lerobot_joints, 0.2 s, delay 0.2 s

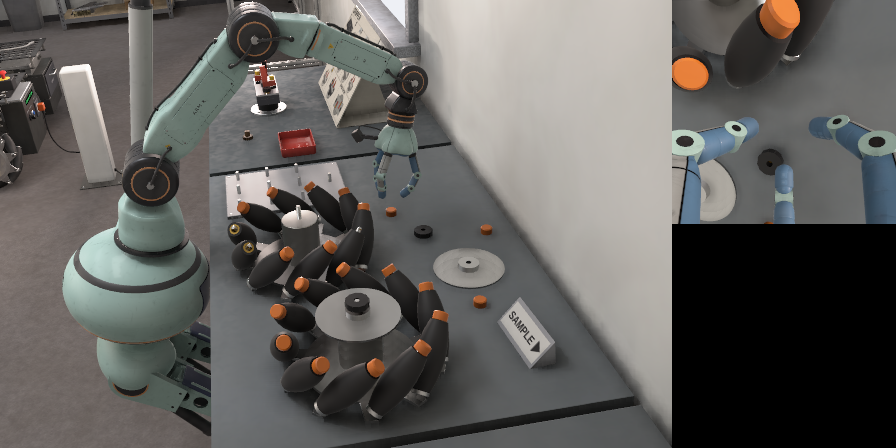R joints -5 26 83 -9 73 -47, 479 8 107, -22 -16 -96, 53 81 -25, 51, tips 0 -34 146, 29 17 147, -29 17 146. Torso joints 169. Base. Camera 290 -1462 895, 4 86 -51, 99 -8 -7
{"j1.pos": -5.1, "j2.pos": 26.1, "j3.pos": 83.3, "j4.pos": -9.3, "j5.pos": 73.4, "j6.pos": -47.4, "grip.pos": 36, "thumb_x.pos": 0.0, "thumb_y.pos": -33.8, "thumb_z.pos": 146.1, "index_x.pos": 29.1, "index_y.pos": 16.8, "index_z.pos": 146.7, "middle_x.pos": -29.1, "middle_y.pos": 16.9, "middle_z.pos": 146.5, "t1.pos": 169.5, "forward.pos": 0.0, "left.pos": 0.0, "turn_left.pos": 0.0}

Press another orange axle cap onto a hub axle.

{"j1.pos": -8.7, "j2.pos": 24.4, "j3.pos": 94.0, "j4.pos": -2.4, "j5.pos": 53.0, "j6.pos": -44.8, "grip.pos": 36, "thumb_x.pos": 0.0, "thumb_y.pos": -34.0, "thumb_z.pos": 146.2, "index_x.pos": 29.4, "index_y.pos": 17.0, "index_z.pos": 146.8, "middle_x.pos": -28.7, "middle_y.pos": 16.2, "middle_z.pos": 146.0, "t1.pos": 169.5, "forward.pos": 0.1, "left.pos": -0.1, "turn_left.pos": 0.0}
